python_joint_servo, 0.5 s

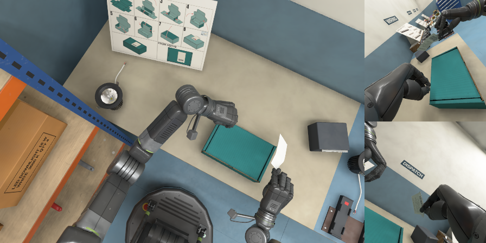R joints 53 57 -99 120 -61 -79 116, 479 -204 937, 91 3 -41, 41 1 91, 0, tips 8 49 121, 19 40 122, 7 44 74, -10 40 66, -22 39 60. L joints 49 6 -23 73 60 -82 -46, 561 10 911, 6 -20 -98, -27 94 -21, 0, tips 15 -43 123, 21 -52 126, 4 -50 125, -12 -51 122, -28 -53 109. Torso joints 299. Base. Camera 322 82 1762, 21 9 -97, 42 -91 1
right.servo_j([0.922, 0.988, -1.734, 2.098, -1.071, -1.383, 2.031])
right.gripper.move(0.000)
right.move_thumb(0.008, 0.049, 0.121)
right.move_index(0.019, 0.040, 0.122)
right.move_middle(0.007, 0.044, 0.074)
right.move_ring(-0.010, 0.040, 0.066)
right.move_little(-0.022, 0.039, 0.060)
left.servo_j([0.858, 0.110, -0.404, 1.280, 1.046, -1.425, -0.800])
left.gripper.move(0.000)
left.move_thumb(0.015, -0.043, 0.123)
left.move_index(0.021, -0.052, 0.126)
left.move_middle(0.004, -0.050, 0.125)
left.move_ring(-0.012, -0.051, 0.122)
left.move_little(-0.028, -0.053, 0.109)
torso.move(0.299)
base.move(0.000, 0.000, 0.000)

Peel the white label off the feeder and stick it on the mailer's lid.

right.gripper.move(0.001)
right.move_thumb(0.015, 0.042, 0.124)
right.move_index(0.016, 0.050, 0.126)
right.move_ring(-0.010, 0.041, 0.065)
right.move_little(-0.021, 0.039, 0.059)
left.servo_j([0.877, 0.052, -0.439, 1.243, 1.008, -1.390, -0.778])
left.move_thumb(0.015, -0.045, 0.122)
left.move_index(0.021, -0.049, 0.125)
left.move_ring(-0.012, -0.052, 0.121)
left.move_little(-0.028, -0.052, 0.109)
base.move(0.000, 0.028, 0.002)
